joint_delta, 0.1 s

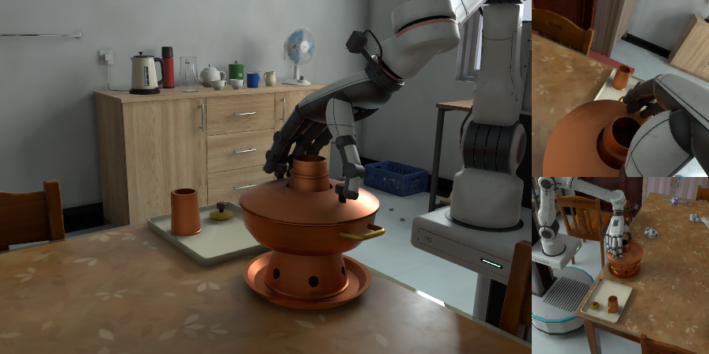R joints -18 5 105 -67 85 102, 609 14 949, 30 1 -95, 2 -100 0, 136, tips 21 -30 167, 31 159 171, 4 160 173, -18 152 171, -40 150 143. Torso joints 357. Base. Camera 1149 654 1181, -56 -79 -26, -82 58 1

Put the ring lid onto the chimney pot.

R499500502500498503500t499504501i492488504m508492502r500499500 B500500500
